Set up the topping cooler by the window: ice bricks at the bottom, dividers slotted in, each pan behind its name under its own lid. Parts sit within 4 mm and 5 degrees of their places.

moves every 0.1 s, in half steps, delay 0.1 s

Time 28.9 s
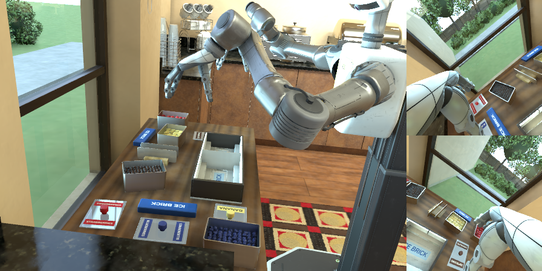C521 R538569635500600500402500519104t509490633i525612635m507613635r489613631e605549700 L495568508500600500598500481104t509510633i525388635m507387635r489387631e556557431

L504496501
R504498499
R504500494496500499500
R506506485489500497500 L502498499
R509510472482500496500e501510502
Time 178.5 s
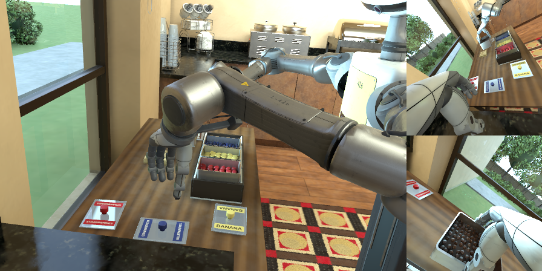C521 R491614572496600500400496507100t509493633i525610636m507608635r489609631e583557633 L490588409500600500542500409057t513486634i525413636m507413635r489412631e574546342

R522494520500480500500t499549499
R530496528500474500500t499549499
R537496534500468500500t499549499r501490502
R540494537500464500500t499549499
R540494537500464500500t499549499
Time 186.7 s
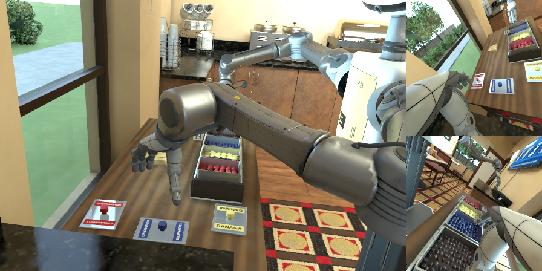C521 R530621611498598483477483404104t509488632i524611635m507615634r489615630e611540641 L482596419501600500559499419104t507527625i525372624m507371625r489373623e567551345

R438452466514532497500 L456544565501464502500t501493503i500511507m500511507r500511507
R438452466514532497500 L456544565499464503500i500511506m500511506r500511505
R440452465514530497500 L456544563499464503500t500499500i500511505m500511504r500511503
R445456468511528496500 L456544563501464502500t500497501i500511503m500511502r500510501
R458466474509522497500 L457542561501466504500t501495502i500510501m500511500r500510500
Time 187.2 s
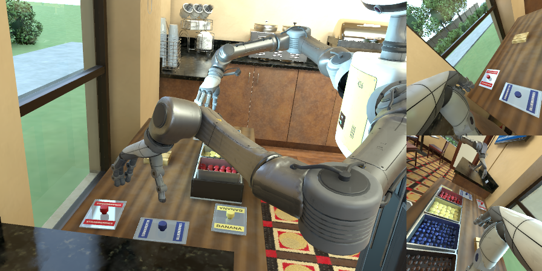C521 R513608603499600496450496413104t508487631i524611635m507615634r489615630e607534640 L470608437501600500583499444104t508517629i525389635m507389635r489391631e553565357

R473478484506514500500 L461540555499468503500t501493504i500509500m500511500r500510500
R489488491503506501500 L474528542499476503500t501492503i500509500m500511500r500511500
L484518528499484503500t501490502i500509500m500510500r500511500
L489512518501490502500t502490501i500510500m500510500r500511500
L487514517501490502500t502490501i500510500m500511500r500510500
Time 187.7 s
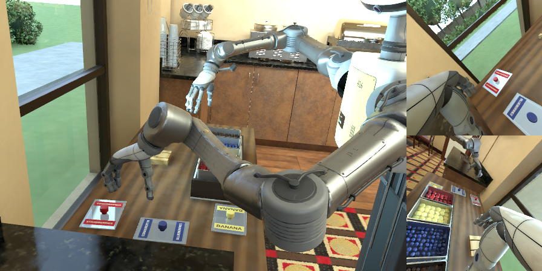C521 R507604600500600500442500418104t508487631i524611635m507615634r489615630e603533639 L461616449501600500593499464082t510505634i525405636m507407635r489408631e543576371

R501498497 L479524530501482502500t502490500i500511500m500511500r500510500
L468534544500474500500t502490500i500511500m500511500r500505500
L460542556498468501500t502490500i500505500m500505500r500505500
L455548561499464503500t502490500i500505500m500503500
R502498499 L456550563501464502500t502489500
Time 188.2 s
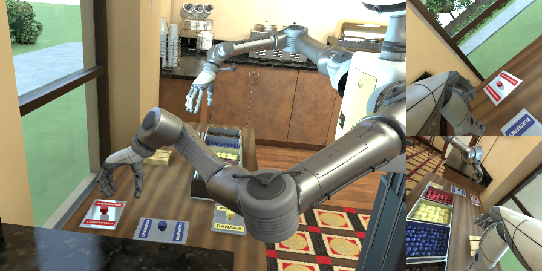C521 R507605600500600500442500418104t508487631i524611635m507615634r489615630e603533639 L452626460501600500599499486052t512489634i525420636m507421636r489420631e536583386

L458550563501464502500t502489500
L459546560499466503500t500491499i500506499m500503499
L461544555499468503500t500501500i500500499m500501500
L472532541499476503500t500500501i500499500
L483520525499484503500t500499500m500499500
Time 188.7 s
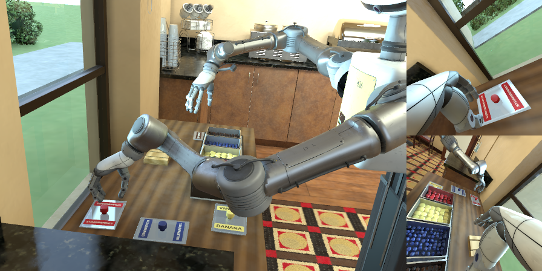C521 R507605600500600500442500418104t508487631i524611635m507615634r489615630e603533639 L441639477501600500598499517038t514478634i525424635m507423635r489421631e529590414

L491508511501492502500t500497500
hold
hold
hold
hold
hold
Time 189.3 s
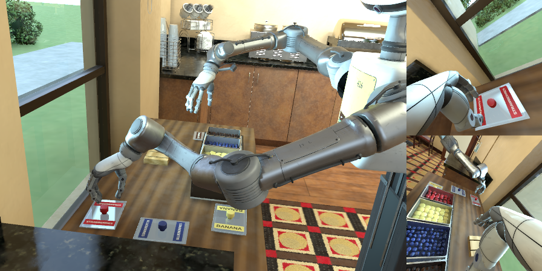C521 R507604600500600500442500418104t508487631i524611635m507615634r489615630e603533639 L439641479500600500597500523037t514476634i525423635m507423635r489421631e528591422

hold
L503498495
hold
hold
hold
L495508504
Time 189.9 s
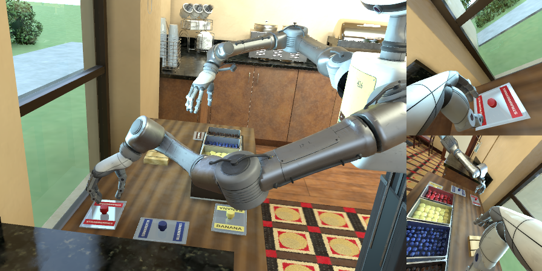C521 R507605600500600500442500418104t508487631i524611635m507615634r489615630e603533639 L439641479500600500597500522037t514476634i525423635m507423635r489421631e528591422

L487520513
L482532521
L479540524t500499500i500502500m500501500r499502500
L484542516501498502500t501496500i500505500m500504500r499505500e499498553
L494538506i500505500r500505500
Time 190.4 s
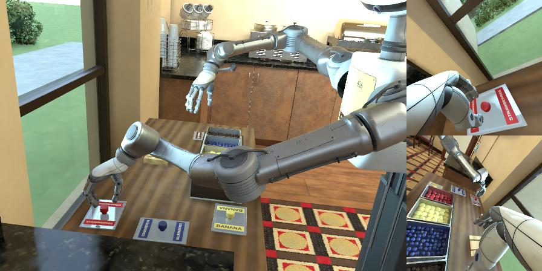C521 R507605600500600500442500418104t508487631i524611635m507615634r489615630e603533639 L435647483501600500597499522037t514476634i525423635m507423635r489421631e528591431

L500530500t501496500i500505500m500504500r500505500
L502522499t501496500i500505500m500504500r500505500
L503512497i500505500m500504500r500505500
L504502499t501497500i500505500m500504500r500505500
Lt500501500i500506500m500504500r500505500
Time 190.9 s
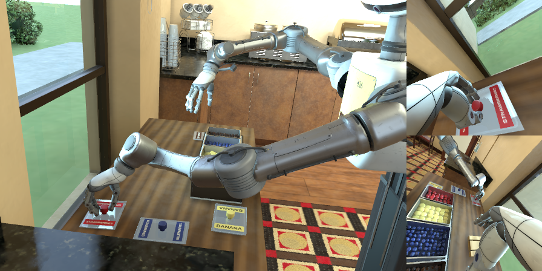C521 R507604600500600500442500418104t508487631i524611635m507615634r489615630e603533639 L433656484500600500597500523024t515470634i525431636m507429635r488430631e529593436

Li500500499m500504500r500505500
Li500499499m500505500r500505500
Lm500505500r500505500
Lm500505500r500505500
Lt500496500i499501500m500500499r500501500
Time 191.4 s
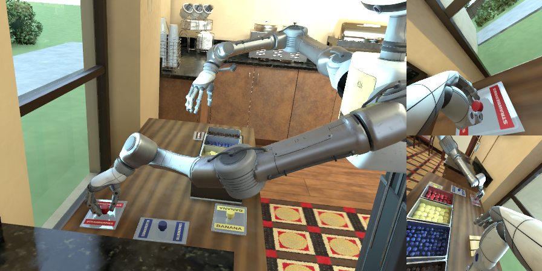C521 R507605600500600500442500418104t508487631i524611635m507615634r489615630e603533639 L433656484500600500597500523021t515472634i525432635m507436635r489438631e529593436

Lt501490498i499503499m500500499r500499500
Lt501490498i499504499
Lt500492498m500503499
Lt500492498i500505499m500504499
Lt500490497i500506498m500505498
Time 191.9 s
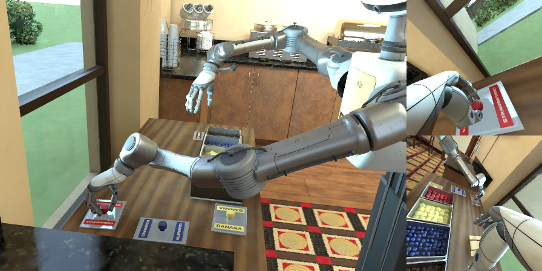C521 R507605600500600500442500418104t508487631i524611635m507615634r489615630e603533639 L433656484500600500597500523019t515469634i524432635m507435635r488439631e529593436

Lt500490497
Lt501489497i499507498m499505498r500501500
L504494499t501489498i499506499
L504480499500502500500t501489498
L509464501500504500500t500489497
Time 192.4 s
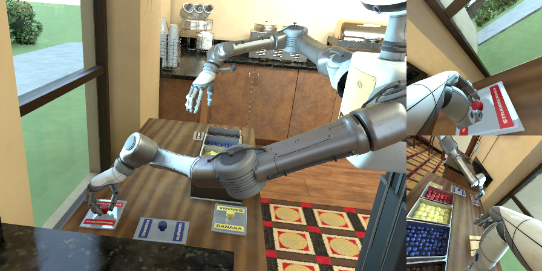C521 R507605600500600500442500418104t508487631i524611635m507615634r489615630e603533639 L433655485500600500597500523018t515469634i525433635m506436635r489440631e529593436

L530454513500514500500t500489497i499507498
L552450523500526500500t500488497
L566452528500532500500t500487496i499509497
L572458533499536498500t501485496i498510497m500505498
L573462535501538497500t501484496e501494458
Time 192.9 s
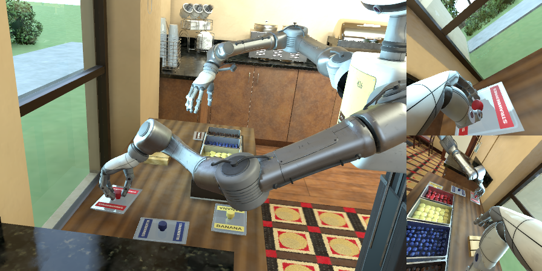C521 R507604600500600500442500418104t508487631i524611635m507615634r489615630e603533639 L443645489499600500600501506017t516468634i525433635m506436635r489440631e529593424

L571460535501538497500t500485496e498488463
L570460533499536498500t500485495e499488471
L573462535499536498500t500485495e499490477
L573462535501538497500t500485495i499511496e497488480
L573462535501538497500t500485496e497486484
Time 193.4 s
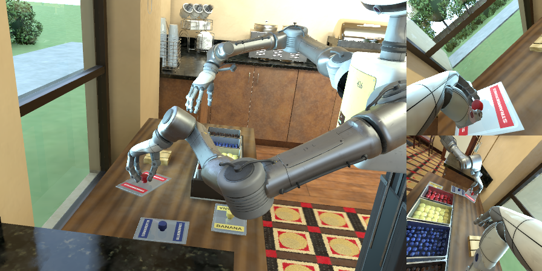C521 R507605600500600500442500418104t508487631i524611635m507615634r489615630e603534639 L462634499499600499596501472017t516468634i525433636m506436635r489440631e530591413

L570460533499536498500t500485496e494482489
L565464531499534498500t500485496i498510497e494482494
L550472523501526497500t500484496e494486496
L535480516501518497500t500484496
L525486511502512499500t500485495
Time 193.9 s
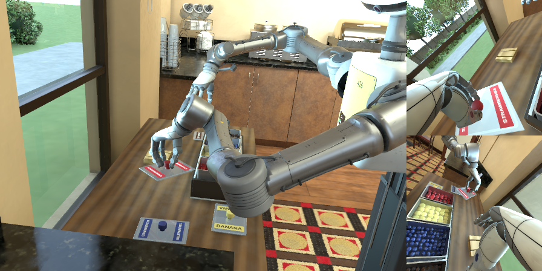C521 R507605600500600500442500418104t508487631i524611635m507615634r489615630e603533639 L479625508499600499583500444017t516468634i525433635m506436635r489440631e529587410

L525488511502512499500t500485495
L539490516500518500500t499485495
L555490526500528500500t499485495
L565494531499534498500t499485496
L570496533499536498500t499485496
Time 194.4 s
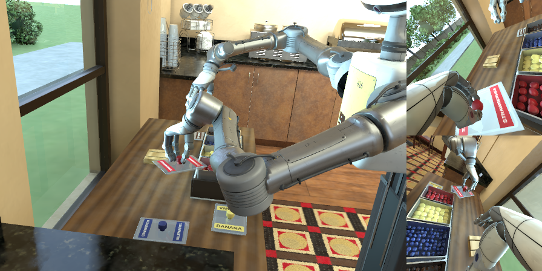C521 R507604600500600500442500418104t508487631i524611635m507615634r489615630e603534639 L491623514499600500569500428017t516468634i525433635m506436635r489440631e528586409

L573496535502536499500t499485496
L570496533502536499500t499485495
L570498533500536500500t499485495
L570498533499536498500t499485495e492490520
L570496533501536497500t499485496i499511496e491486522
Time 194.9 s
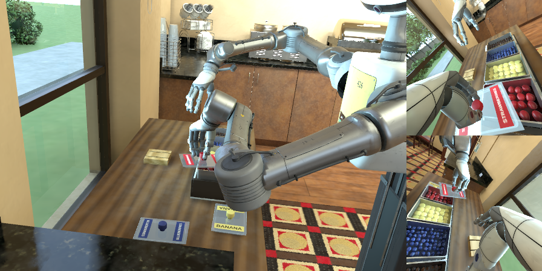C521 R507605600500600500442500418104t508487631i524611635m507615634r489615630e603534639 L508622523499600500544500410017t516468634i525433635m506436635r489440631e527586413

L565496531502534499500t498485496
L552496523500526500500t498485496
L537496515500518500500t498485496i498510497
L520498508t498484496
Lt498484496
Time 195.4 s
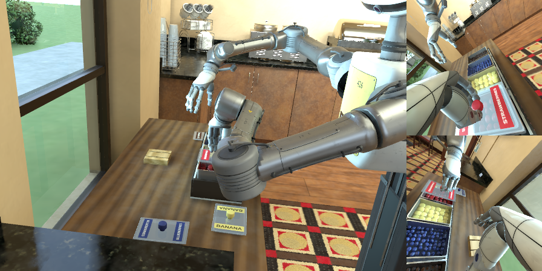C521 R507605600500600500442500418104t508487631i524611635m507615634r489615630e603533639 L524622531499600500517500401017t515468634i525433635m506437635r489440631e525584418

L503498497499500498500t498485496
Lt498485495
Lt498485495
Lt498485495
L499500498t498485496
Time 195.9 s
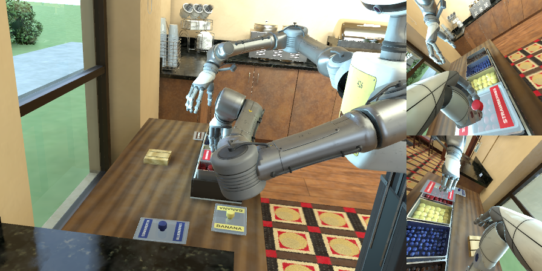C521 R507605600500600500442500418104t508487631i524611635m507615634r489615630e603533639 L524622531500600499517499401017t516468634i525433635m506437635r489440631e525584419

L497508497499500503500t498485496
L497518497497500503500t498485496m501504499
L497518497t497485496
L499514496498500501500t497485495
L501512497t497485495
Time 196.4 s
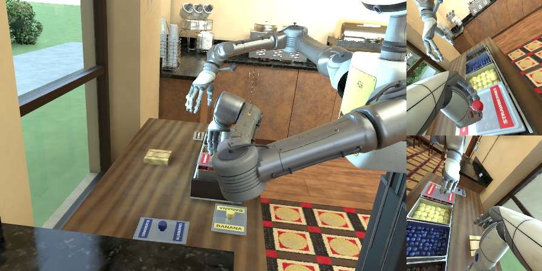C521 R507605600500600500442500418104t508487631i524611635m507615634r489615630e603533639 L523626531499600498517498401017t515468634i525433635m507436635r489440631e526585419

L502510499t497485495
L504506501t497485496
L507502502t497485496
L507500502t497485496
L506500500t497485496
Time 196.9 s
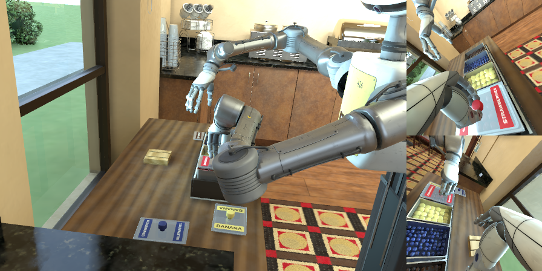C521 R507605600500600500442500418104t508487631i524611635m507615634r489615630e603533639 L523628531499600497517498401017t515468634i525433635m507436636r489440631e526586420

L503502497502500499500t497485495
L501504496505500496500t497485495
L500506494507500496500t497485495
L501504496507500496500t497485496
L499502496t497485496
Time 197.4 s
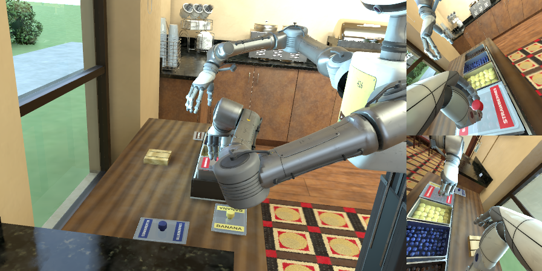C521 R507605600500600500442500418104t508487631i524611635m507615634r489615630e603533639 L523630531501600501517501401017t516468634i525433635m507436635r489440631e527588418

L498500494502502499500t497485496
Lt497485495
L501498497500500500500t497485495
L501498497t497485496
Lt497485496
Lt497485496
Lt497485496
Lt497489497i499508497m500503498
Lt499496499i500503499m500501499
Lt500501500i500499500m500499500
Lr500499500
L501494497t500501500i499499500m500499500r500498500
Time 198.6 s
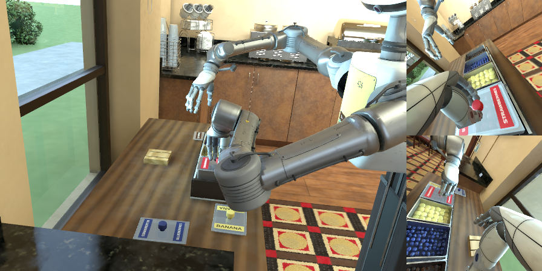C521 R507605600500600500442500418104t508487631i524612635m507615634r489615630e603533639 L523630531502600502516502401019t515469634i525432635m507436635r489440631e528589417

L501484497t500501500m500499500r500498500
L502472499t500503500i500497500m500497500r500496500
L502456499t499505500i500495500m500493500r500493500
L503446497t499503500m500492500r500490500
L503452497t500501500r500491500
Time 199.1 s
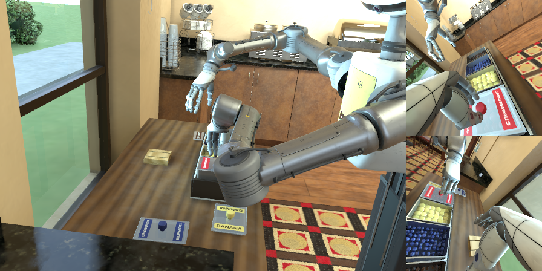C521 R507605600500600500442500418104t508487631i524612635m507615634r489615630e603533639 L523624531502600502516502401026t515473634i524429635m507432635r488435631e526585417

L502466499t500499500r500494500
L502482499
Lt500499500
hold
hold
B499497500
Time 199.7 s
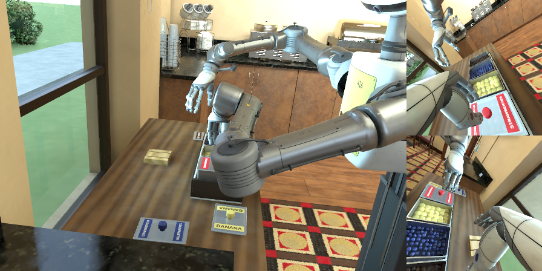C521 R507605600500600500442500418104t508487631i524612635m507615634r489615630e603533639 L523617531502600502516502401031t515473634i524426636m507426635r488425631e525581417

B494490500
B488480499
L508496504 B482469498
B477460498
B473453497
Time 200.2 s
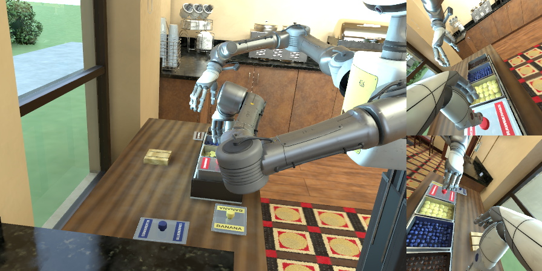C521 R511604605500600500442500418104t508487631i524612635m507615634r489615630e609533647 L527617536502600503516502401031t515473634i524426636m507426635r488425631e530581425

B470448497
B469446497
B469446497
L501498496 B470449497
B472453497
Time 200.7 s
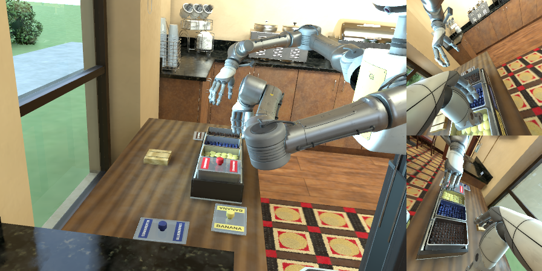C521 R533605636500600500441500419104t508487631i524612635m507615634r489615630e630533673 L548617567502600502515502401031t515473634i524426636m507426635r488425631e548581453

B476459498
B481467498
B487477499
B493488499
hold
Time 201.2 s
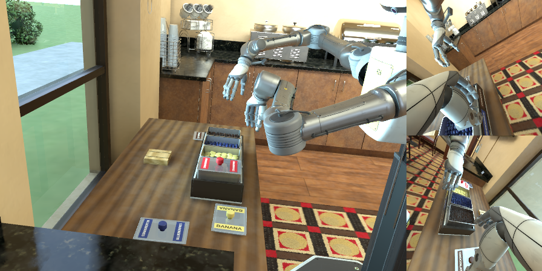C521 R548605656500600499441499419104t508487631i524612635m507615634r489615630e644534693 L562617586502600502514502401031t515473634i524426636m507426635r488425631e562581473

hold
hold
hold
hold
hold
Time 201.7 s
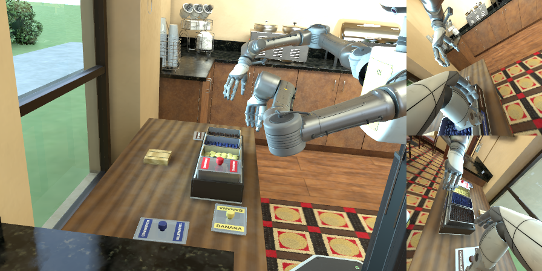C521 R549604657500600500441500420104t508487631i524612635m507615634r489615630e646533693 L563617587502600502514502401031t515473634i524426636m507426635r488425631e562581474

hold
hold
hold
hold
L492498484500498500500t499503500i501496500m500496500r500496500
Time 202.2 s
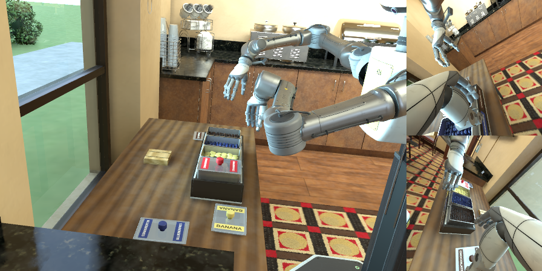C521 R549604657500600500441500420104t508487631i524612635m507615634r489615630e646533694 L563617587502600502514502401031t515473634i524426636m507426635r488425631e562581474

L479500463500494500500
L465502438500488500500i500497500
L452502421500484500500
L445502411500484500500
L442502408498484501500
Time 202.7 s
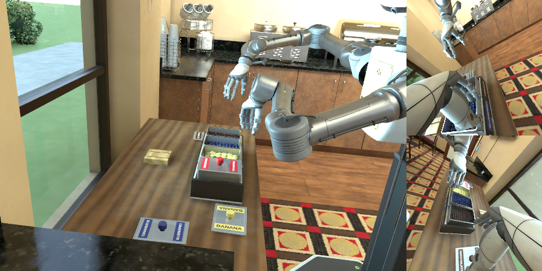C521 R549605657500600500441500420104t508487631i524613635m507615634r489615630e646533694 L555617575502600502522502402037t514476634i525422636m507422635r488421631e564580462

L442502408498482501500
L442502408498482501500
L442502408498482501500
L441504406500482500500
L441504406501484502500
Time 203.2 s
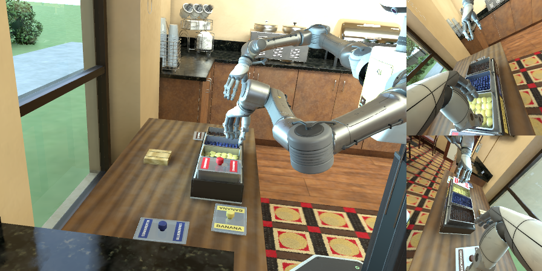C521 R549605657500600500441500420104t508487631i524613635m507615634r489615630e646534694 L541618553502600502536501407037t514476634i525422636m507422635r488421631e571577441

L442502408499484503500
L442502408498482501500
L445502411498482501500
L452502421498486501500
L462502437500488500500e513482477
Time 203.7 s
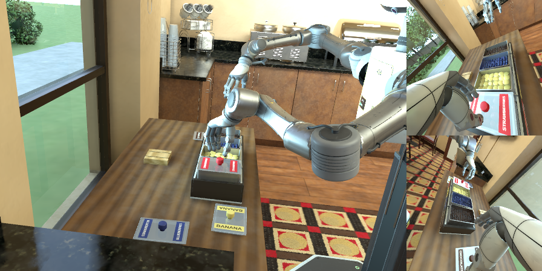C521 R549604657500600500441500420104t508487631i524613635m507615634r489615630e646534694 L524619527501600502551501414037t514476634i525422636m507422635r488421631e579573426

L476500460
L485500475498496501500
L484502472498494501500
L475504456500490500500
L461512435500488500500
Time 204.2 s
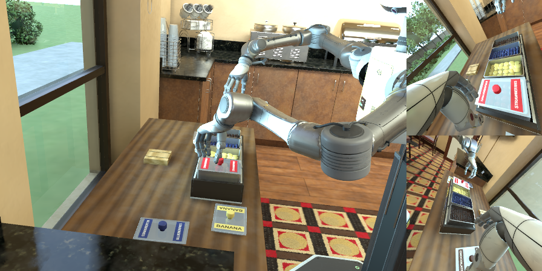C521 R549605657500600500441500420104t508487631i524613635m507615634r489615630e646534694 L515620513501600501559501419037t514476634i525422636m507422635r488421631e582570422

L450520420499486503500
L446528415499484503500
L446534413500484500500
L446536413500484500500
L446536413498482501500
